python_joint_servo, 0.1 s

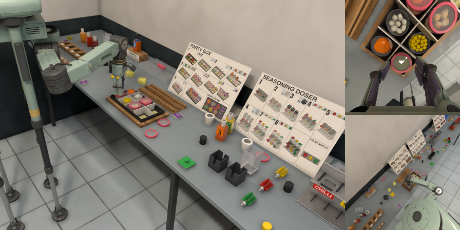R joints 99 92 -78 131 -81 97 71, 523 -196 78, 0 0 -100, -62 -79 0, 63. Torso joints 614. Base. Camera 63 -1466 819, 44 71 -55, 87 -49 7
arm.servo_j([1.727, 1.601, -1.366, 2.285, -1.411, 1.701, 1.238])
arm.gripper.move(0.063)
torso.move(0.614)
base.move(0.000, 0.000, 0.000)

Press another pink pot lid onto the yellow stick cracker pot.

arm.servo_j([1.731, 1.674, -1.371, 2.157, -1.370, 1.675, 1.113])
arm.gripper.move(0.069)
torso.move(0.613)
